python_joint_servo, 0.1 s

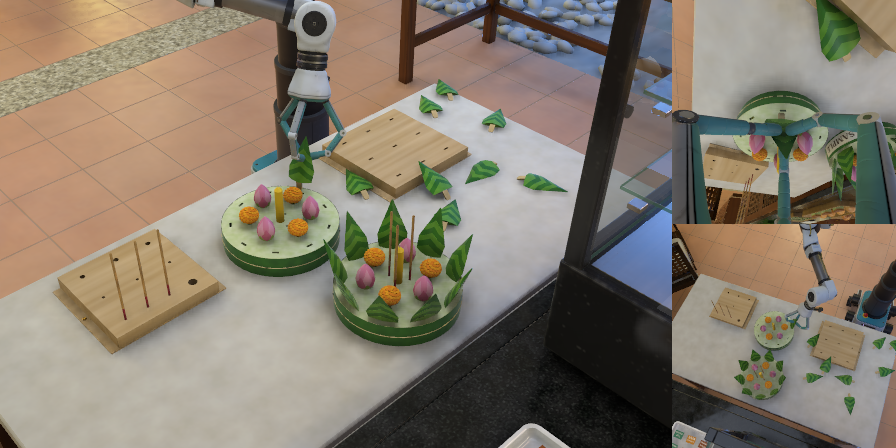R joints 64 63 -84 103 53 -80 46, 587 -470 94, 20 -31 -93, 98 2 20, 9, tips 0 -10 166, 8 5 166, -12 7 167. Torso joints 455. Base. Camera 1683 -1336 1056, -59 51 -62, 66 75 -1
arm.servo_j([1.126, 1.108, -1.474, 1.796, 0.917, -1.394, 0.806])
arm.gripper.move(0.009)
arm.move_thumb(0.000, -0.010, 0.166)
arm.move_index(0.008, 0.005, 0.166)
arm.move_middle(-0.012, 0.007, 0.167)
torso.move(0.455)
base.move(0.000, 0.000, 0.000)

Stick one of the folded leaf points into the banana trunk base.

arm.servo_j([1.114, 1.120, -1.481, 1.811, 0.887, -1.358, 0.777])
arm.gripper.move(0.006)
arm.move_thumb(0.000, -0.011, 0.166)
arm.move_index(0.006, 0.006, 0.166)
arm.move_middle(-0.007, 0.004, 0.164)
